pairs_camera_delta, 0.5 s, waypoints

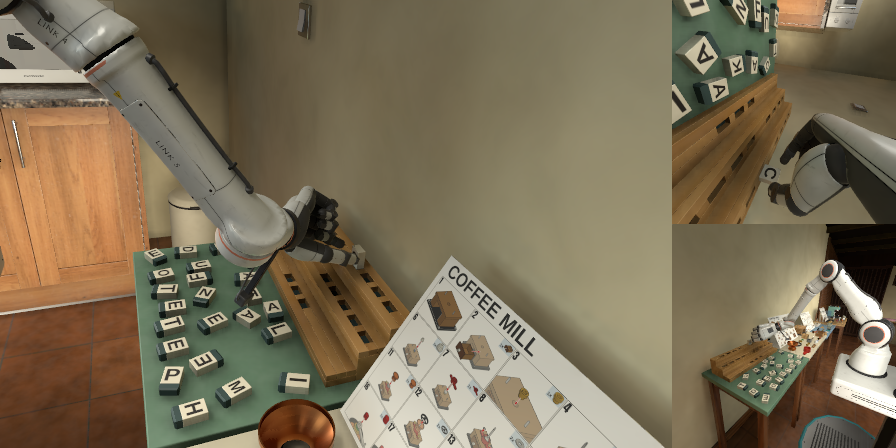R 12 49 954, 76 32 57, -40 -45 80, 20, tips 22 37 177, 21 96 178, 9 61 101, -14 57 91, -31 57 80. Base. Camera 620, 8 -89 -46

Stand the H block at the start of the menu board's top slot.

position x=-81 y=+56 z=-90 rotation rx=-12.2 ry=-14.4 rz=+23.5 grip=+1 thumb thumb_x=+0 thumb_y=+0 thumb_z=+0 index index_x=+0 index_y=+0 index_z=+0 middle middle_x=-1 middle_y=+1 middle_z=+4 ring ring_x=+0 ring_y=+0 ring_z=+3 little little_x=+1 little_y=-1 little_z=+3 | base forward=+0 left=+0 turn_left=+0.0
